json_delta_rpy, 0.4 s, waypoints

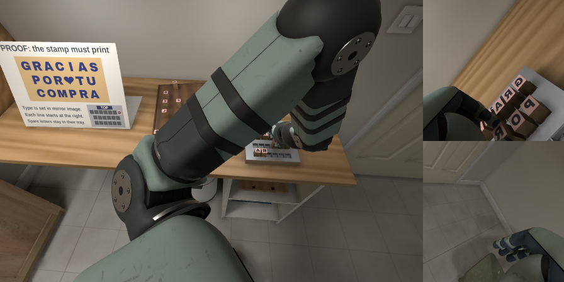R 398 -340 203, 0 0 -100, 94 -35 0, 81, tips 13 -10 103, 18 89 104, 3 90 105, -11 90 102. L 473 261 56, 2 2 -100, -56 -83 -3, 5, tips 13 -27 104, 13 -51 105, 6 -38 52, -8 -36 47. Base. Head 58 54. Camera 92 60 580, 31 49 -81, 85 -53 0

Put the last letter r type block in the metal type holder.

{"right": {"position": {"x": 0.0, "y": 0.4, "z": 0.1}, "rotation": {"roll": 0.1, "pitch": -0.1, "yaw": 0.6}}, "left": {"position": {"x": 0.0, "y": -0.5, "z": -7.5}, "grip": 0.00, "thumb": {"thumb_x": 0.9, "thumb_y": -13.7, "thumb_z": -4.4}, "index": {"index_x": 1.7, "index_y": 12.0, "index_z": -4.6}, "middle": {"middle_x": 0.0, "middle_y": 0.0, "middle_z": -0.1}, "ring": {"ring_x": 0.0, "ring_y": 0.0, "ring_z": -0.1}}, "base": {"forward": 0.1, "left": 0.1, "turn_left": 0.0}, "head": {"pan": -0.1, "tilt": 0.0}}
